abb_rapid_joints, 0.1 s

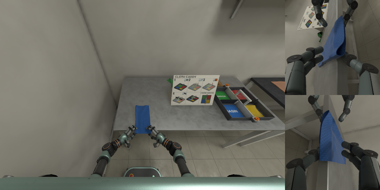R joints -12 -2 68 102 -48 -111, 428 -50 814, 64 73 -22, 31 1 95, 42, tips 0 -31 146, 12 29 147, -12 29 146. L joints -13 -1 68 104 -48 -112, 427 61 814, 65 -73 -21, -31 0 -95, 42, tips 0 30 146, 12 -29 146, -12 -29 146. Torso joints 836. Base. Head 0 49. Camera 129 0 1595, 66 0 -75, 0 -100 0
T_ROB_R: MoveAbsJ [-12.2,-1.9,68.4,101.8,-48.4,-111.3], vmax, fine, tool0;
T_ROB_R: g_MoveTo 42.3;
T_ROB_R: Set_thumb [0.0,-30.6,145.7];
T_ROB_R: Set_index [11.5,28.8,146.7];
T_ROB_R: Set_middle [-11.5,28.9,146.4];
T_ROB_L: MoveAbsJ [-12.5,-0.8,68.3,104.3,-48.5,-111.9], vmax, fine, tool0;
T_ROB_L: g_MoveTo 42.5;
T_ROB_L: Set_thumb [0.0,30.4,145.7];
T_ROB_L: Set_index [11.5,-28.9,146.5];
T_ROB_L: Set_middle [-11.5,-29.5,146.4];
Set_torso [835.9];
Set_base [0.0,0.0,0.0];
Set_head [0.0,48.6];

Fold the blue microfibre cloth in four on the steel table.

T_ROB_R: MoveAbsJ [-12.5,-1.9,69.0,101.5,-48.4,-110.8], vmax, fine, tool0;
T_ROB_R: Set_index [11.5,28.9,146.7];
T_ROB_L: MoveAbsJ [-12.9,-0.8,69.2,103.9,-48.4,-111.3], vmax, fine, tool0;
T_ROB_L: g_MoveTo 42.3;
T_ROB_L: Set_thumb [0.0,30.1,145.7];
T_ROB_L: Set_index [11.5,-29.0,146.4];
T_ROB_L: Set_middle [-11.5,-29.5,146.3];
Set_base [0.1,0.0,0.0];
